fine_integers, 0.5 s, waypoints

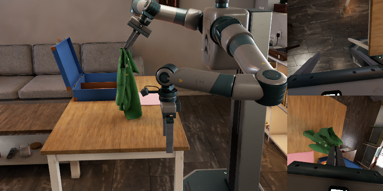R 547 -63 400, 57 0 -82, 82 0 57, 5. L 374 554 155, 0 0 -100, 0 -100 0, 128. Base. Camera 472 1636 701, -1 -95 -32, -100 2 -2
54671,-6307,40008,18724,18686,5889,485,37370,55385,15526,31400,4,-35,12800,0,0,0

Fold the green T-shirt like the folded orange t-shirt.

54716,-6283,40910,18708,18689,5894,412,37395,55369,16470,31408,4,-22,12800,-3,-8,0
